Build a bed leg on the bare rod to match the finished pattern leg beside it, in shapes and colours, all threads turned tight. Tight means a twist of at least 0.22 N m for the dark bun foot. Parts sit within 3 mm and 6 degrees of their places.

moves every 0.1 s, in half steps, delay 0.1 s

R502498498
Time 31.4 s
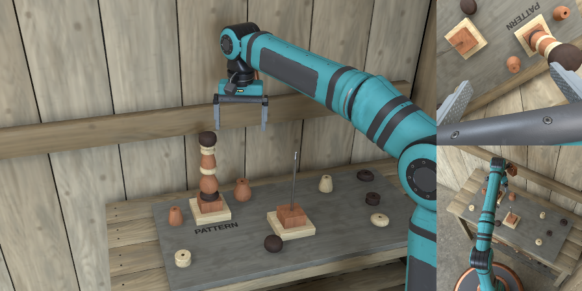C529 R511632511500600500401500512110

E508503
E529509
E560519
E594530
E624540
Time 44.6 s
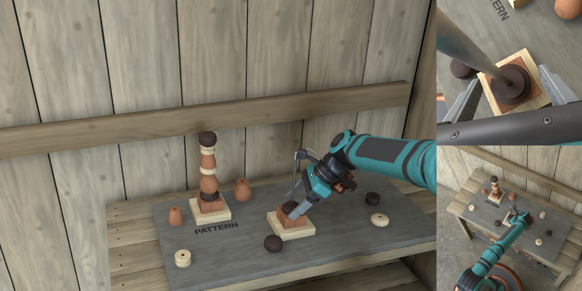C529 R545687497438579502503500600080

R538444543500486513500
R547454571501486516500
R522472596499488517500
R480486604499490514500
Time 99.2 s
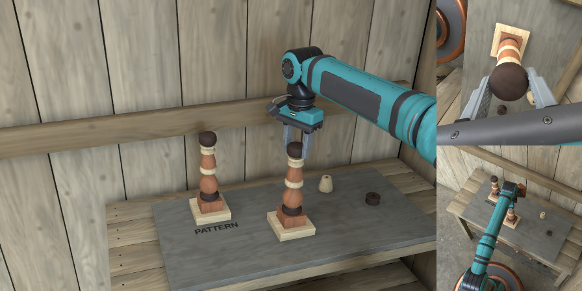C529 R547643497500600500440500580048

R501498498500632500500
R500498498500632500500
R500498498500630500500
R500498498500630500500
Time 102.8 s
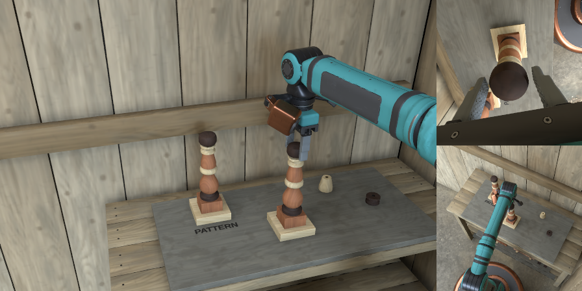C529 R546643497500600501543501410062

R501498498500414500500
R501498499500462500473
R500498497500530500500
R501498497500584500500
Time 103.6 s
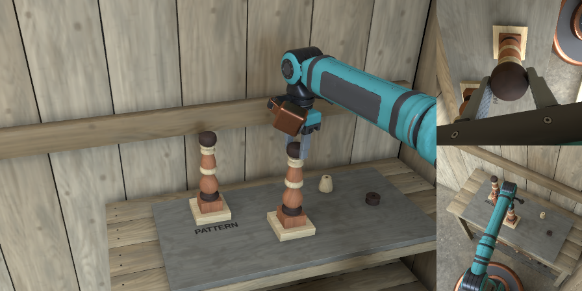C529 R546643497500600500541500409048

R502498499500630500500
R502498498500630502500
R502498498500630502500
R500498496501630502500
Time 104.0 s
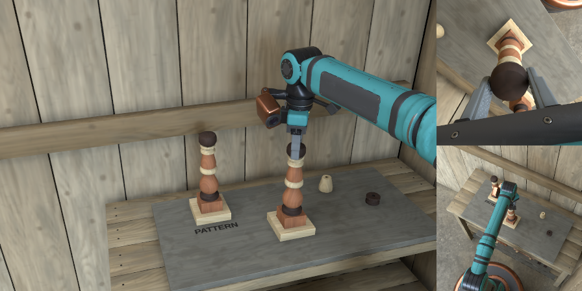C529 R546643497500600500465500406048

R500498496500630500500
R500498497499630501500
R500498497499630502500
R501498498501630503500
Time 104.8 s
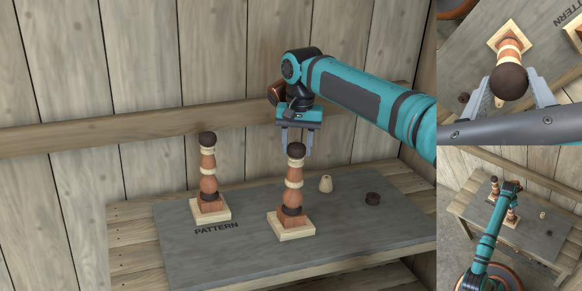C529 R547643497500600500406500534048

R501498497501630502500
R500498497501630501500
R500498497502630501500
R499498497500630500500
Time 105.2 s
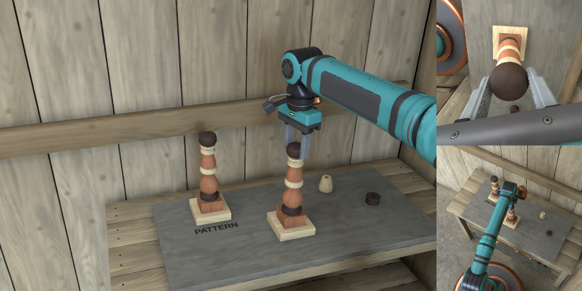C529 R547643497500600500457500590048

R500498498500630500500
R500498498500630500500
R500498498500630500500
R499498498500624500500
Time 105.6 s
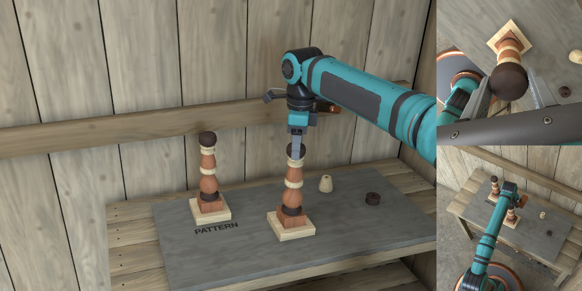C529 R546643497500600500533500594048

R501498497500588500500
R501498499
hold
hold
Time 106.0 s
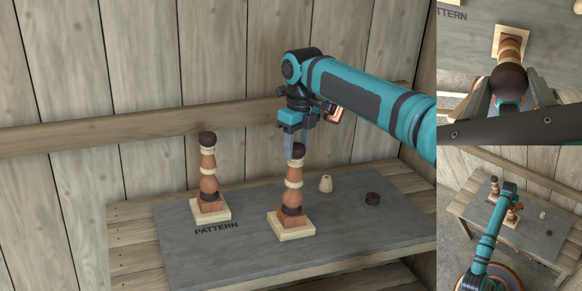C529 R546643497500600500579500562048

hold
R500498497500458500514
R500498497500414500500
R500498497500380500500
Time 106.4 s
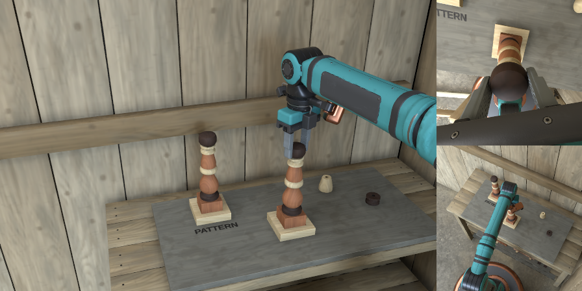C529 R546643497500600500576500564051

R502498499502370499500
R503498498502370499500
R501498497502370499500
R501498496500370500500
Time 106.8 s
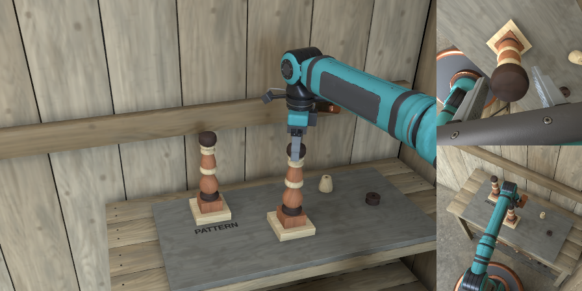C529 R546643497500600500513500599062

R500498498500370500500
R501498498500370500500
R501498498500370500500
R502496497500370500500
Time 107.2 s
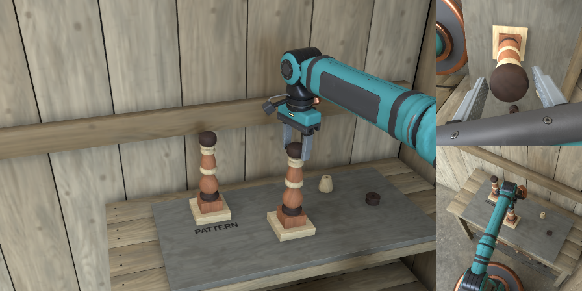C529 R546644497500600500439500580062

R503496497501370502500
R501496497501370502500
R501498497501370502500
R500498498500370500500
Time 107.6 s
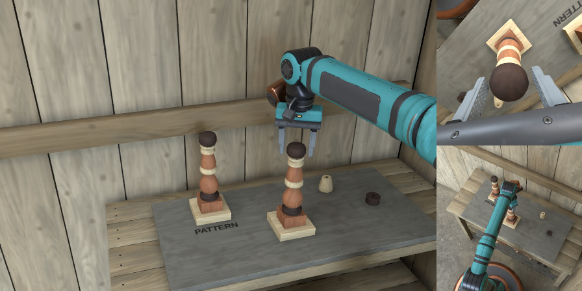C529 R546643497500600500401500514062

R502498498500370500500
R501498498500370500500
R501498498500370500500
R501498498500370500500
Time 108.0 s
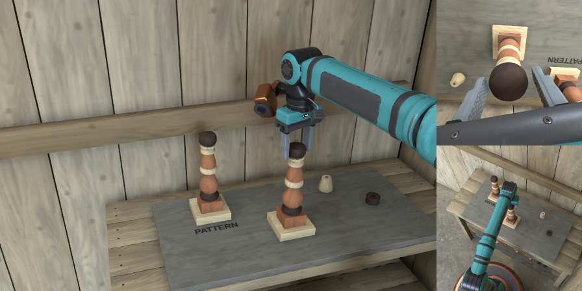C529 R546643497500600500420500440062

R501498499500370500500
R501498497500370500500
R501498497500370500500
R502498498500370500500
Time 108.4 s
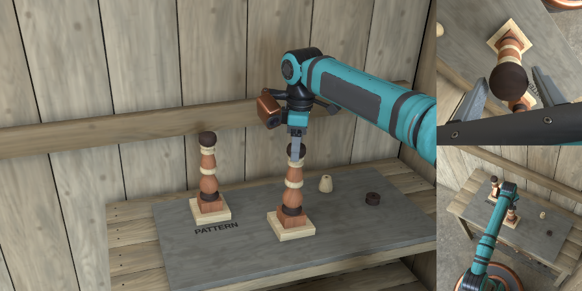C529 R546643497500600501486501401062

R502498498500370498500
R500498498499372498500
R501498498499378497500
R501498498500414500500
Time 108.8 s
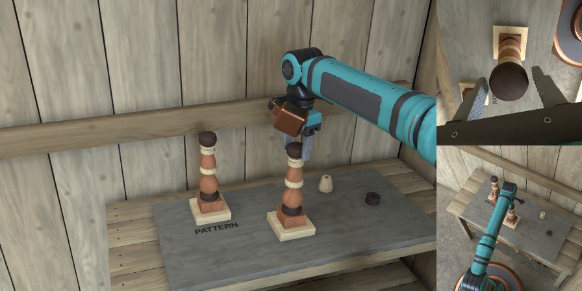C529 R546643497500600501559501419062

R501496499500462500473
R500496497500532500500
R501498497500588500500
R500498497500622500500
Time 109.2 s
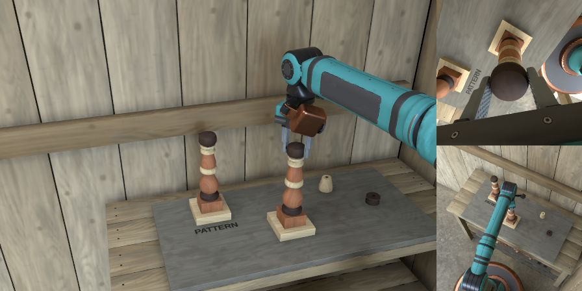C529 R546643497500600500582500442049

R500498497500634500500
R501498498500636500500
R501498498499636502500
R503498496500636502500
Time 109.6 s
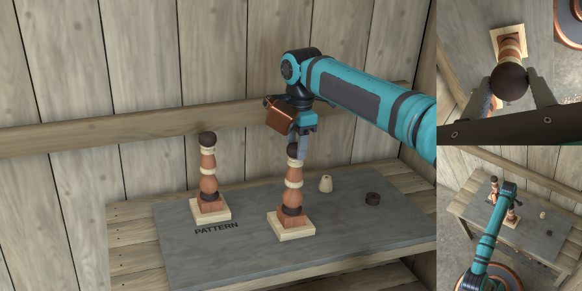C529 R546643497501600500520500402049

R502498496500636502500
R501498496500636502500
R501498497501636502500
R500498497500636500500
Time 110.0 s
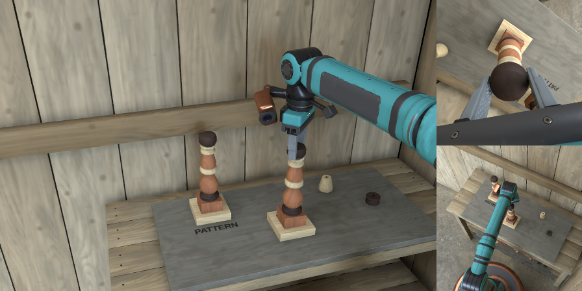C529 R546644497500600500442500419049

R500498497500636500500
R499498497500636500500
R501498498501636503500
R500498498502636502500
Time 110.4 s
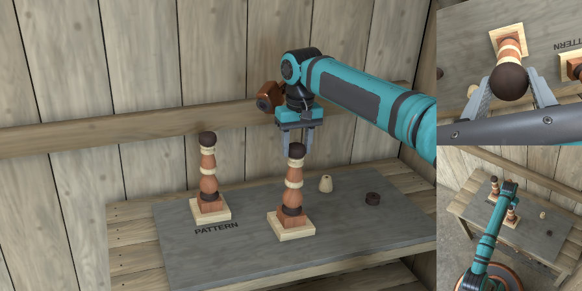C529 R546644497501600500401501487049

R500498498500636502500
R499498498500636500500
R499498498500636500500
R500498497501636502500
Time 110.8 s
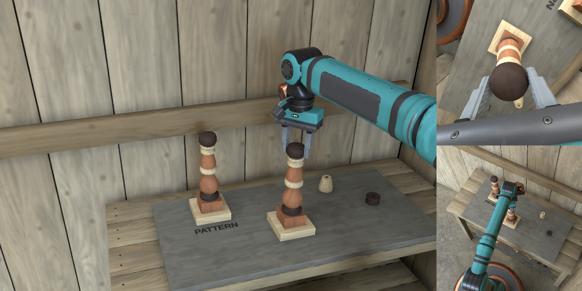C529 R546644497500600500422500563049

R500498497502634501500
R501498498502622501500
R501498498500608500500
R500498498500596500500
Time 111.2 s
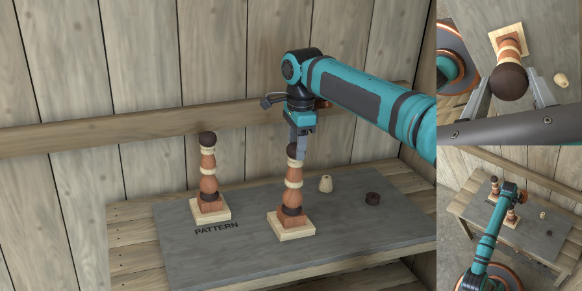C529 R546644497500600500491500600049

R500498498500588500500
R500498498500560500500
R501498497500532500500
hold
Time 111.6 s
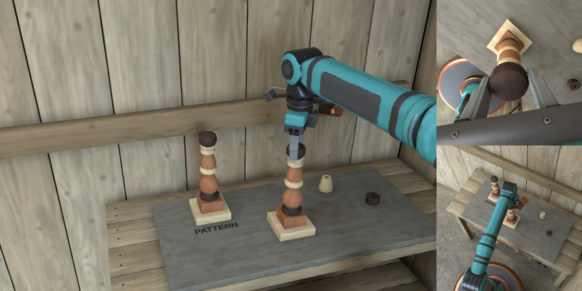C529 R546644497500600500541500591049

hold
hold
R501498497500502500535
hold
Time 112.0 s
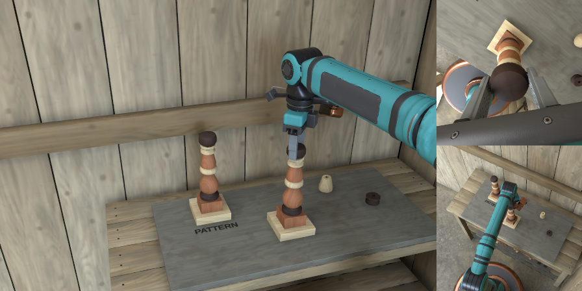C529 R546644497500600500545500590049

hold
hold
R502494499
R502478499
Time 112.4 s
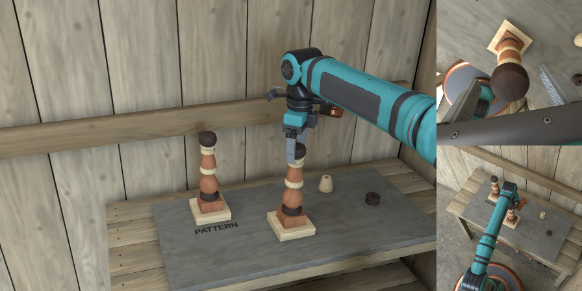C529 R546644497500600500545500589084

R501454497
R501426497
R501408497
R501410497
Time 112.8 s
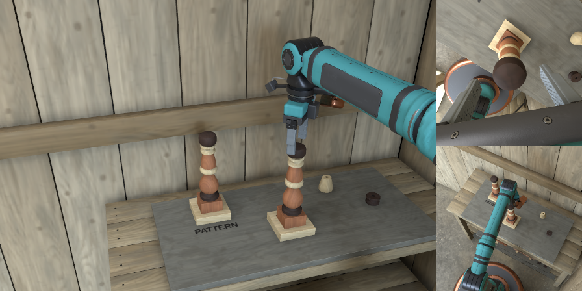C529 R546636497500600500545500589084

R501426497
R501454497
hold
R501492497
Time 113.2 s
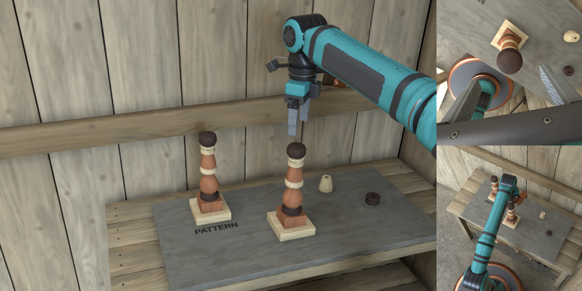C529 R546624497500600500545500589084

hold
hold
hold
hold
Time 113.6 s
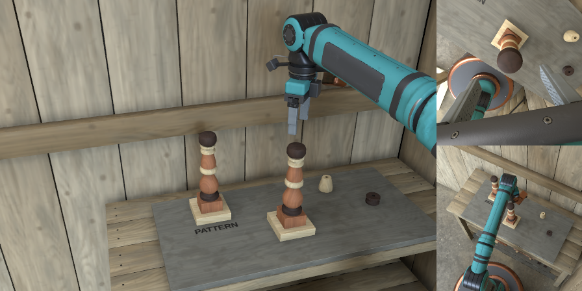C529 R546624496500600500545500589084

hold
hold
hold
hold
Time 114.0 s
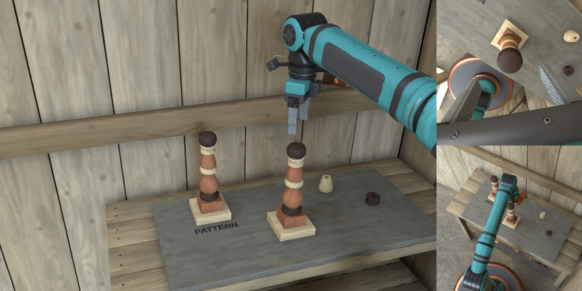C529 R546624497500600500545500589084

done
